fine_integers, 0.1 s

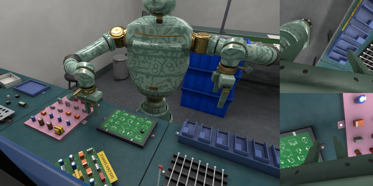R 508 -243 62, 0 0 -100, -23 -97 0, 34. L 405 311 171, -1 0 -100, 100 1 -1, 110. Base. Camera 1070 102 574, -82 -17 -54, -21 98 2
50769,-24286,6186,-31159,3656,71,3388,40467,31116,17061,-22125,-22241,122,11000,0,0,0

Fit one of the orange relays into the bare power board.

50424,-29122,5724,-31207,3682,107,3388,40454,31105,17084,-22123,-22237,106,11000,-8,-7,-1
